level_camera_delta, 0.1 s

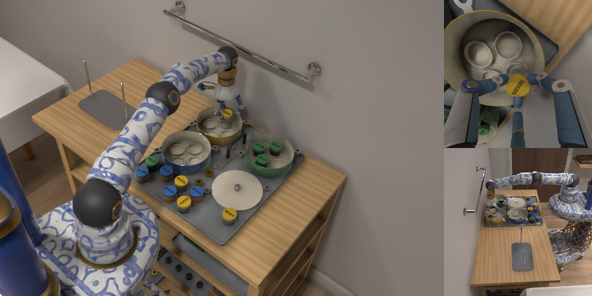R 74 1049 1212, 6 100 7, 62 -9 78, 37, tips 0 -27 146, 22 13 145, -24 14 146. Base. Camera 1121, 4 71 70, 100 -5 0

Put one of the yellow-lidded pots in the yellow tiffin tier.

R500504500501500500486t500510497i486493494m513493494 B500500500
